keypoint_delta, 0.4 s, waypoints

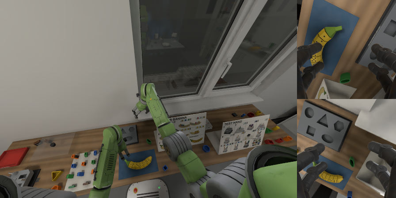R -59 616 440, -23 97 8, 80 14 58, 69, tips 18 -42 147, 18 43 147, -18 42 146, -18 -43 146. L -175 736 216, 2 100 1, -54 1 84, 79, tips 19 48 146, 18 -48 147, -18 -48 147, -18 48 147. Base. Camera 923, 0 73 69, 100 0 0

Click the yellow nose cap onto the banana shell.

R500500500497500497504501503t500500500i500501500m500500500r500500500 L490497501502499507505500498t500500500i500500500m500500500r500500500 B500500500
